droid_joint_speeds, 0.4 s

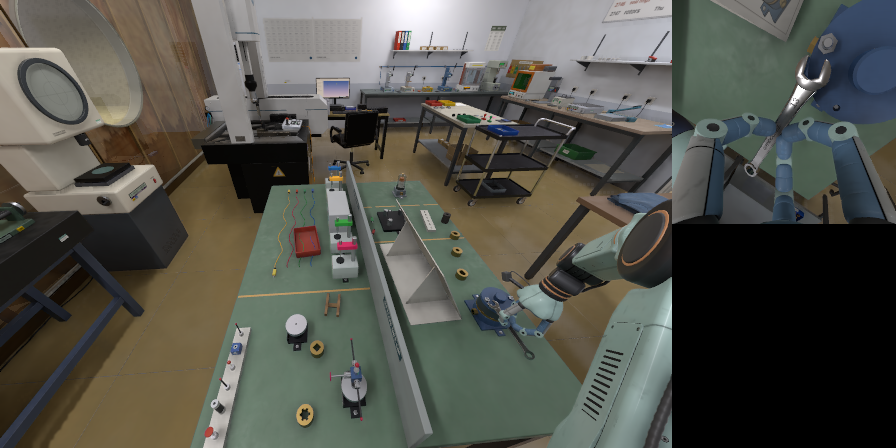R joints 44 38 94 14 59 36, 367 -305 97, -7 28 -96, 0 -96 -28, 5, tips 0 -18 135, 6 3 132, -5 3 133. Torso joints 309. Base. Camera 55 208 725, 79 -3 -62, -3 -100 0

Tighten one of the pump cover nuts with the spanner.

[0.06, 0.33, -0.50, 0.10, 0.72, 0.17, 1.00, 0.000, 0.000, 0.000, 0.000, 0.000, 0.000, 0.000, 0.000, 0.000, 0.000, 0.000, 0.000, 0.000]
